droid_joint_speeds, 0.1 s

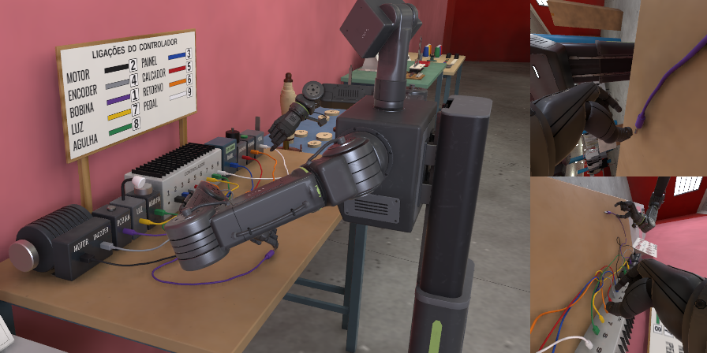R joints 116 95 -115 109 126 -57 -104, 450 -368 170, 58 5 -81, -9 100 0, 14, tips 12 21 104, 13 58 105, 6 36 62, -8 34 55, -18 33 50. L joints 65 44 -87 112 124 -72 -144, 309 33 48, -7 -70 -71, 100 -8 -2, 19, tips 13 -17 104, 13 -61 105, 6 -36 62, -9 -34 55, -18 -34 49. Torso joints 708. Base. Camera -153 1185 652, 36 -87 -33, -92 -38 2

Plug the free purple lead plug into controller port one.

[0.00, 0.00, 0.00, 0.00, 0.00, 0.00, 0.00, 0.82, 0.000, 0.000, 0.000, 0.000, 0.000, 0.000, 0.000, 0.000, 0.000, 0.000, 0.000, 0.000, 0.000, 0.000, 0.000, -0.16, -0.14, -0.05, -0.15, -0.14, 0.08, -0.07, 0.77, 0.000, 0.000, 0.000, 0.000, 0.000, 0.000, 0.000, 0.000, 0.000, 0.000, 0.000, 0.000, 0.000, 0.000, 0.000, 0.000, 0.000, 0.000, 0.00]
